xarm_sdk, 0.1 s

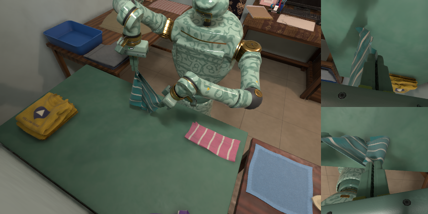R 573 -159 1077, 0 -1 -100, 30 -95 1, 2. L 584 -16 936, 1 -53 -85, 100 1 0, 2. Base. Camera 1053 218 1541, -57 -29 -77, -49 87 3
right.set_servo_cartesian([572.5, -158.6, 1077.3, 179.6, -0.1, 17.7])
right.set_gripper_position(14)
left.set_servo_cartesian([584.2, -15.9, 936.4, 179.9, 32.0, 90.4])
left.set_gripper_position(14)
base.move(0.0, 0.0, 0.0)

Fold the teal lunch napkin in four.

right.set_servo_cartesian([570.1, -160.2, 1074.6, 179.6, -0.1, 8.8])
right.set_gripper_position(42)
left.set_servo_cartesian([579.8, -7.2, 945.1, 179.6, 28.7, 90.2])
left.set_gripper_position(0)
base.move(0.0, 0.2, 0.0)
